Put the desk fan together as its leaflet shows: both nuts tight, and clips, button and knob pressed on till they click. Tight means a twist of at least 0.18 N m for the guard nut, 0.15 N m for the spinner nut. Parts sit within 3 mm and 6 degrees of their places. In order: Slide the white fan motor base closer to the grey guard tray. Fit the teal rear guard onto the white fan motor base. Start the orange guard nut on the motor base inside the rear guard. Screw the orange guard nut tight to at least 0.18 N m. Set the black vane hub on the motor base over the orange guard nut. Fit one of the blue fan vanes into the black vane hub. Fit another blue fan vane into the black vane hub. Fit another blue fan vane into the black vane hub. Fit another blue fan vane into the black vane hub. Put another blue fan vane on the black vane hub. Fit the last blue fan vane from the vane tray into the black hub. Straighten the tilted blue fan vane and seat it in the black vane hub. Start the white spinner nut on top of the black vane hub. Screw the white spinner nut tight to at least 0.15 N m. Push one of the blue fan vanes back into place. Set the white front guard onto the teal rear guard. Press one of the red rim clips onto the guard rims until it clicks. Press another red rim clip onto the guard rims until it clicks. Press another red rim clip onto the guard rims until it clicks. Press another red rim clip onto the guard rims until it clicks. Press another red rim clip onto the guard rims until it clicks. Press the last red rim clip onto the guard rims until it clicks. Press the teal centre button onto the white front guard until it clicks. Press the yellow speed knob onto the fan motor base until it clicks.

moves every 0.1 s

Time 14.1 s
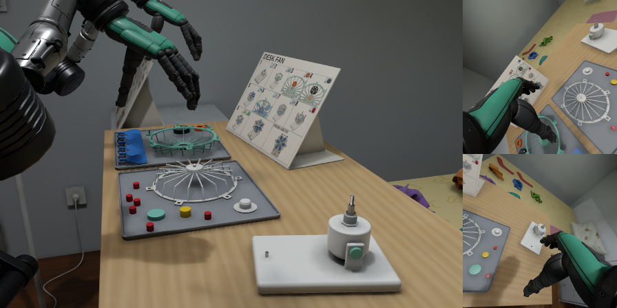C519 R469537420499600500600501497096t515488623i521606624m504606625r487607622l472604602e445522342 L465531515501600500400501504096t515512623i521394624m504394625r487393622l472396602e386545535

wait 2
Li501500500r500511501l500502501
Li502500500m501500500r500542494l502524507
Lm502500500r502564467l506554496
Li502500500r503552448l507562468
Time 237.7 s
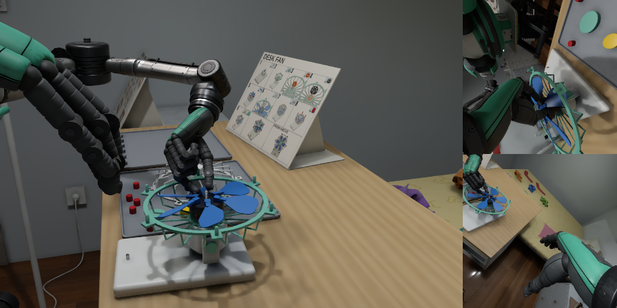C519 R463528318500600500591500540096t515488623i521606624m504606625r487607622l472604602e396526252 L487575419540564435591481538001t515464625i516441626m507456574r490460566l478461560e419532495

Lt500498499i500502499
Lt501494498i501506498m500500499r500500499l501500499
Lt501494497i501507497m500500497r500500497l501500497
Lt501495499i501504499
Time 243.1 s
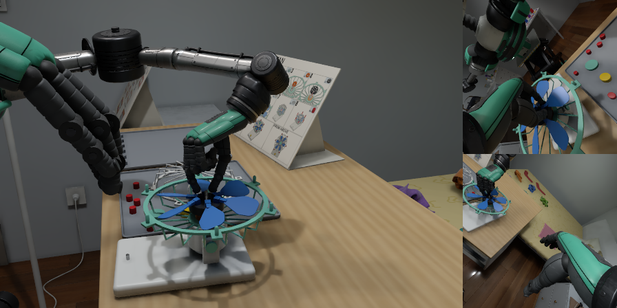C519 R463528318500600500591500540096t515488623i521606624m504606625r487607622l472604602e396526252 L489574418497597476597508521004t515467624i516439626m507456567r490458561l478459554e444525468

L500479503m500500501l500500501
L500473502i499501500m500501503r500500502l500500502
L500473501m500501505r500502503
L500478500m499500505r500502503l500500502
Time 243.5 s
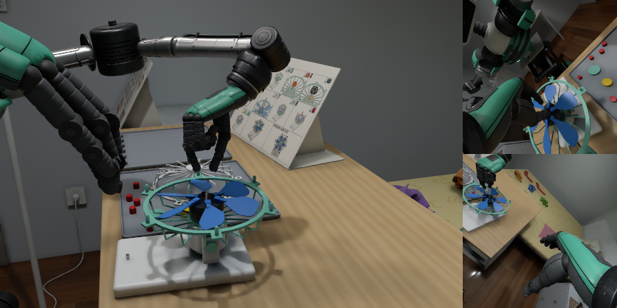C519 R463528318500600500591500540096t515488623i521606624m504606625r487607622l472604602e396526252 L489563419497597476597508521005t515468625i515439626m507457571r490460563l478459556e443522468

L500486500m499500502r500501503
Lm500500502l500500502
hold
Lr500500501
Lm500500501l501501501
Lt500501500i500497501m500500502
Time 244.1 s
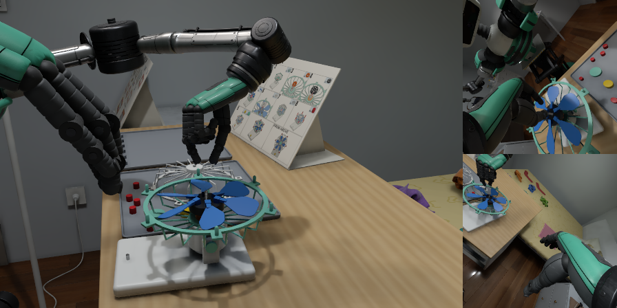C519 R463528318500600500591500540096t515488623i521606624m504606625r487607622l472604602e396526252 L489561419497597476597508521004t515468625i515439626m507457574r490460566l478460559e443521467

Lt500512502i499485502m499499513
Lt500528502i501474502m498483537l500501501
Lt500536500i504467500m498458547
Lt500533496i507474498m500442536
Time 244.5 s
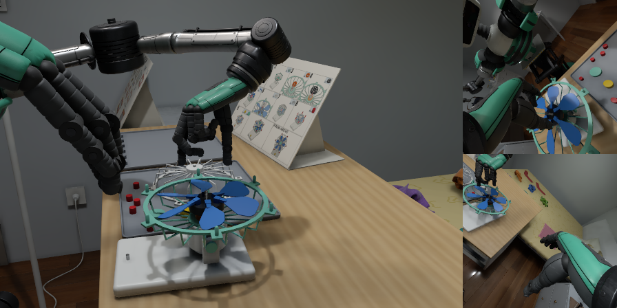C519 R463528318500600500591500540096t515488623i521606624m504606625r487607622l472604602e396526252 L489561418497597476597508521063t515498627i517408628m504431619r490460566l478461560e443521467

Li506480496m502458515
Li505490497m502476501
Lm501489499
Lm500493500
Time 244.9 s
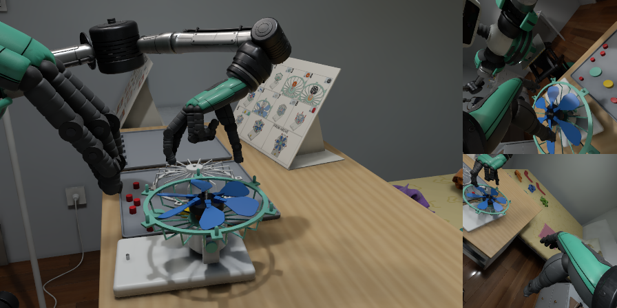C519 R463528318500600500591500540096t515488623i521606624m504606625r487607622l472604602e396526252 L489561419497597476597508521096t515511623i524395624m506395625r490460566l478461560e443521467

Lt500501500
hold
hold
hold
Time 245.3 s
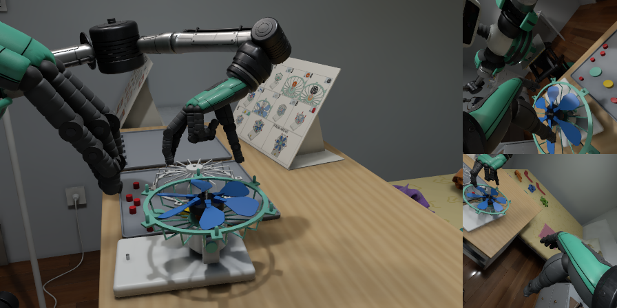C519 R463528318500600500591500540096t515488623i521606624m504606625r487607622l472604602e396526252 L489561419497597476597508521096t515512623i524394624m506393626r490460566l478461560e443521467

L502501507501491500500t500499500i500503501m500501500e495497508
L505504516502480500500t500494502i500511502m500507500e489498518
L509507526503467500500t500489501i500516501m500512500e483502528
L512509533504458500500t500485501m500511500e476503534
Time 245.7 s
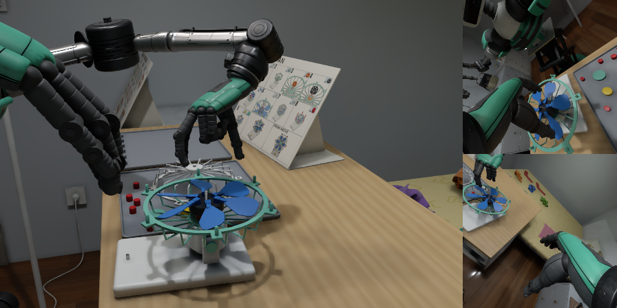C519 R463528317500600500591500540096t515488623i521606624m504606625r487607622l472604602e396526252 L492563424503598479589507546090t515507624i524405626m506400625r490460566l478461560e440520474

L513510537505453501500i500510500m500511500e471503536
L514510537504452502500t500490500i500510500m500512500e470503533
L514511537503451503500t500488500i500512500m500512500e470503530
L515510537503451503500t500488500i500510500m500512500
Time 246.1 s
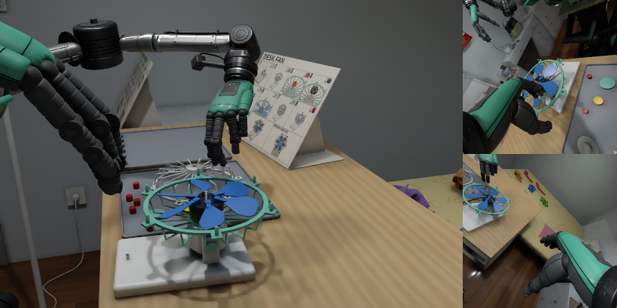C519 R463528318500600500591500540096t515488623i521606624m504606625r487607622l472604602e395526252 L499568442510599492531505595056t515490625i524421626m506416626r490460566l478461560e428522488

L515511537502451504500t500490500i500505500m500510500
L515512535502452504500t500498500i500503500m500505500
L514515532501452504500t500498500m500503500e473503517
L512519527500451504500i500502500e476500514
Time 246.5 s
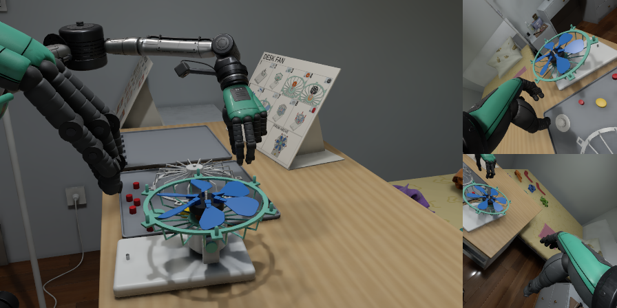C519 R463528318500600500591500540096t515488623i521606624m504606625r487607622l472604602e396526252 L505574456506600500462503593044t515484625i524425626m506424626r490460566l478461560e417523496

L509524520499452504500t500494499i500504499m500504499r500499498l501499498
L506527513499455503500t500499500i500501500m500501500r500499500l501500500
L503526507499464502500t500499500i500499500r500500501
L502519502499475501500l500500501
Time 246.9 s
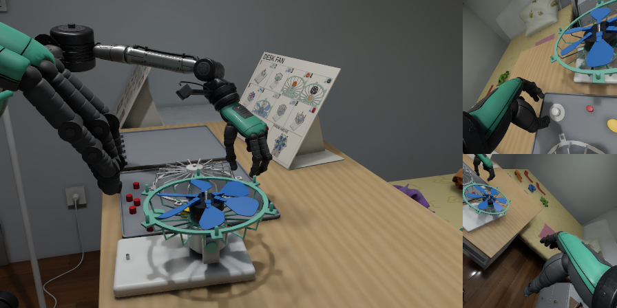C519 R463528318500600500591500540096t515488623i521606624m504606625r487607622l472604602e395526252 L507584461501600499418501557041t515481624i524426625m506425625r490460566l479461560e410525500

L501510500500487501500
Li500499500
hold
hold
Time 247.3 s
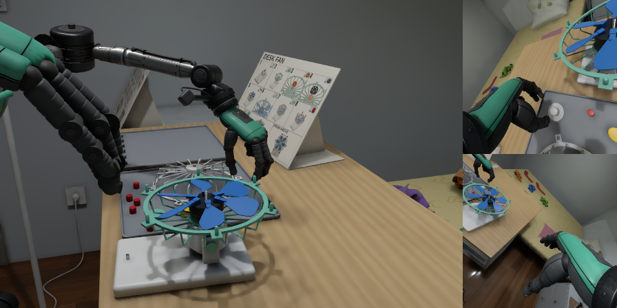C519 R463528318500600500591500540096t515488623i521606624m504606625r487607622l472604602e395526252 L507586461500600499414501551041t515481624i524425625m506425625r490460566l479461560e409525500

L500509500
L500519499
L500526499
L501527500
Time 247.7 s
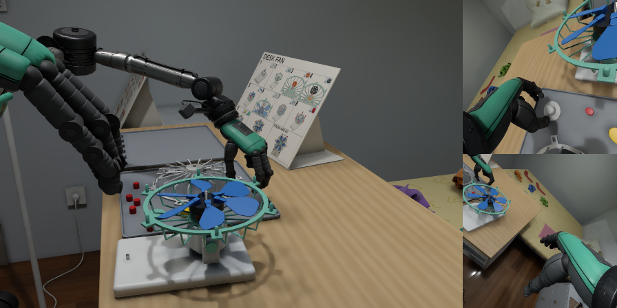C519 R463528318500600500591500540096t515488623i521606624m504606625r487607622l472604602e395526252 L508593461500600499414500551041t515481624i524425625m506425625r490460566l479461560e410526500

L501523500e505502498
L500518500
L500513500500500499500
L499512500
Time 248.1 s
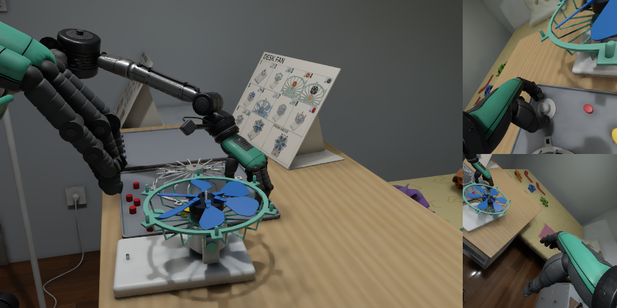C519 R463528318500600500591500540096t515488623i521606624m504606625r487607622l472604602e396526252 L508601461500600499414501551041t515481624i524425625m506425625r490460566l479461560e412528499

L500507500
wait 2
Lt500497500i500503500m500503500
Lt500495500i500505500m500505500
Lt500495500i500505500m500505500
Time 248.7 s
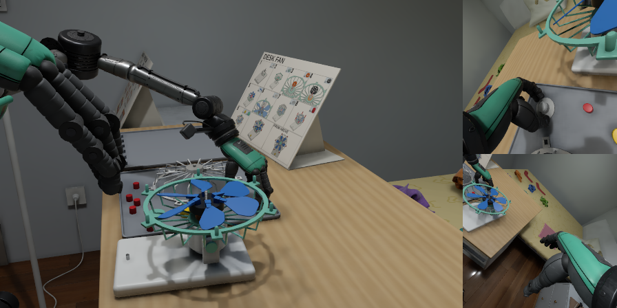C519 R463528318500600500591500540096t515488623i521606624m504606625r487607622l472604602e396526252 L508603461501600499414501551037t515479624i524427625m506428626r490460566l479461560e413528499

Lt500495500i500505500m500505500
Lt500496500i500505500m500505500
Lt500496500i500505500m500505500
Lt500496500i500505500m500506500
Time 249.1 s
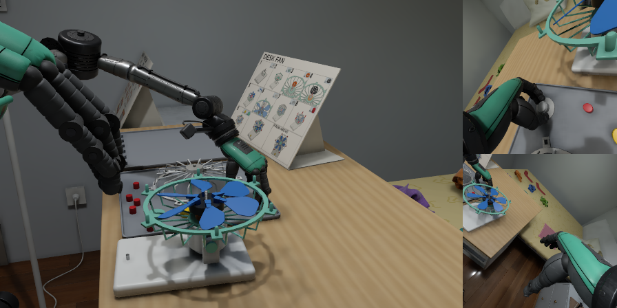C519 R463528318500600500591500540096t515488623i521606624m504606625r487607622l472604602e396526252 L508603461501600499414501551025t515474625i524434626m506434626r490460566l479461560e413528499

Lt500495500i500505500m500506500
Lt500500499i500506500m500506500
Lt500497499i500502499m500502499
Lt501490498i499503499m500503498r500500498l500500498
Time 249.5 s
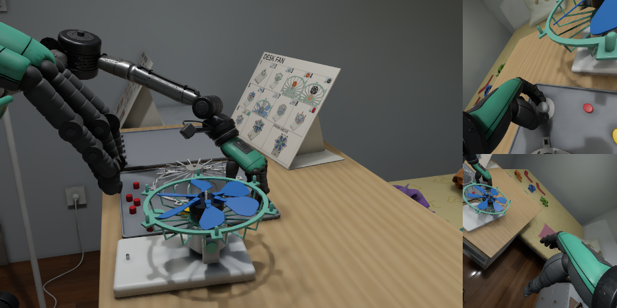C519 R463528318500600500591500540096t515488623i521606624m504606625r487607622l472604602e396526252 L508603461501600499414501551021t515475625i524438626m506438626r490460566l479461560e412528499

Lt501483496i499503498m500504497r500500497
Lt501483495i499505498m500506497l501500497
Lt501485496i499508498m500508497r500500497
Lr500500497l501499497
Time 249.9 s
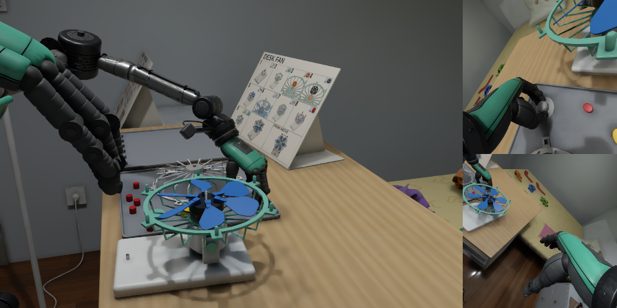C519 R463528318500600500591500540096t515488623i521606624m504606625r487607622l472604602e396526252 L508603461501600499414501551019t515471624i524436625m506437625r490460563l479461557e412528499

Lr500500497
Lr500500497l500500498
Lr500500497l500500498
hold
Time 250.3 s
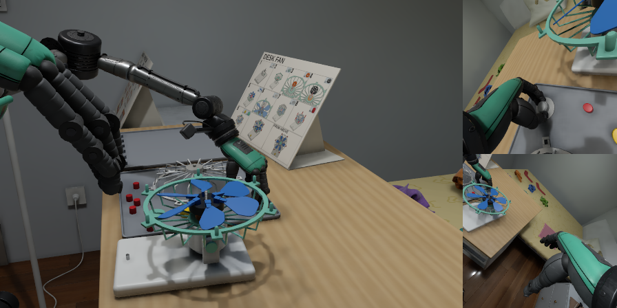C519 R463528318500600500591500540096t515488623i521606624m504606625r487607622l472604602e396526252 L508603461501600499414501551019t515471624i524437626m507437625r491460559l479460554e412528499

Lt501485496r500499498l500499498
L500496500
L500490500500499500500
L500479500500494500500r499499499l500499499
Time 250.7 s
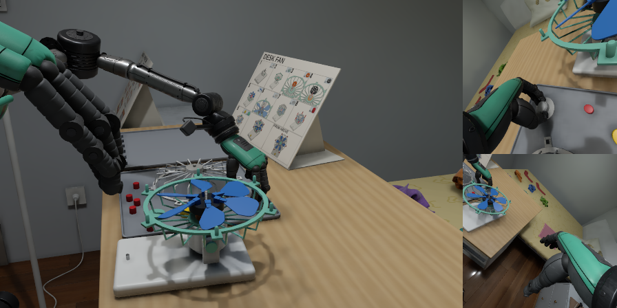C519 R463528318500600500591500540096t515488623i521606624m504606625r487607622l472604602e396526252 L508600461501600499413501550019t515471624i524437626m507437625r491459558l479459552e412528499

L499469500500486500500
L499458499500476500500
L500452499500467500500r500499499l500500499e493484502
L499452494500461500500e499482497
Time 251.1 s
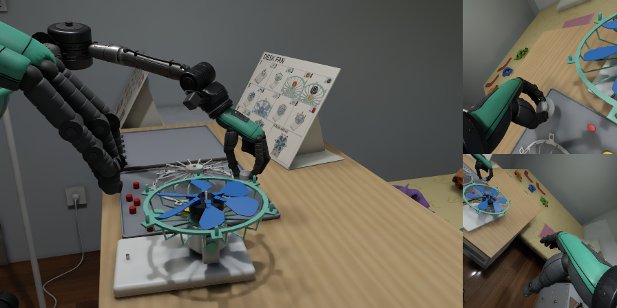C519 R463528318500600500591500540096t515488623i521606624m504606625r487607622l472604602e396526252 L508583460501600498401501515019t515471624i524437626m507437625r490458557l478458551e408523501

L496455486500457500500e510479492
L491465474501455500500e521478486
L488474463501455500500e531473478
L484484452501455501500e543470466
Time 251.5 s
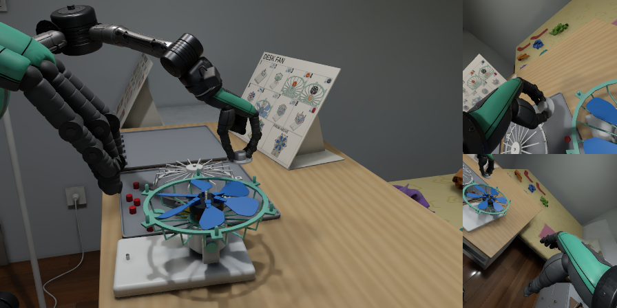C519 R463528318500600500591500540096t515488623i521606624m504606625r487607622l472604602e396526252 L503570449502600498412500453019t515471624i524437626m507437625r490458556l478458551e415514496

L482490446501455501500e549470455
L480494442501456501500e551475445
L479496442500456501500e548483439
L480495444500457501500e540486437
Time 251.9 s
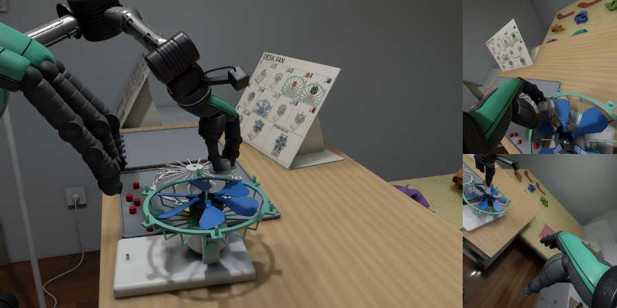C519 R463528317500600500591500540096t515488623i521606624m504606625r487607622l472604602e396526252 L495567426502600499457500410019t515471624i524437626m507437625r490458556l478458551e433504475

L481496448500460502500e530483435
L485500460501470502500e518483445
L490505475500481501500e510491465
L495507488500491501500e506500484
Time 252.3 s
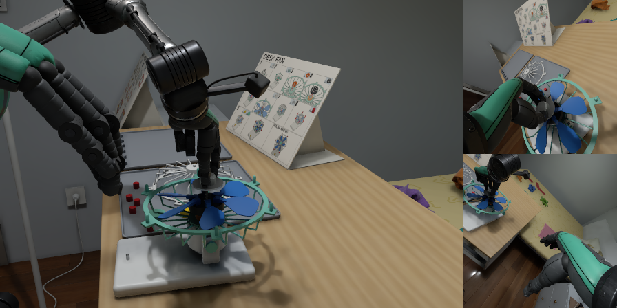C519 R463528317500600500591500540096t515488623i521606624m504606625r487607622l472604602e396526252 L490567412502600500494501400019t515471624i524437626m507437625r490458556l478458551e441498454

Le503501493
hold
hold
hold
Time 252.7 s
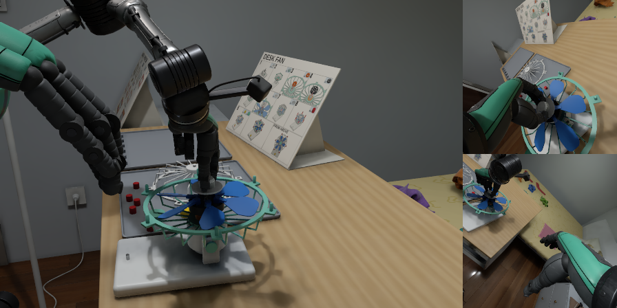C519 R463528318500600500591500540096t515488623i521606624m504606625r487607622l472604602e396526252 L490568411501600501495501400019t515471624i524437626m507437625r490458556l478458551e442499452

hold
L499500500
L499501500499500501500
L499502500
L500502500500499501500
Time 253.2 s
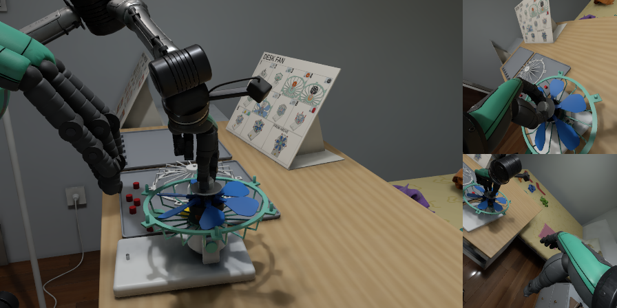C519 R463528318500600500591500540096t515488623i521606624m504606625r487607622l472604602e396526252 L490569411500600500495500400019t515471624i524437626m507437625r490458556l478458551e442499452

L500502500
L500502500
L499502500
L499502500
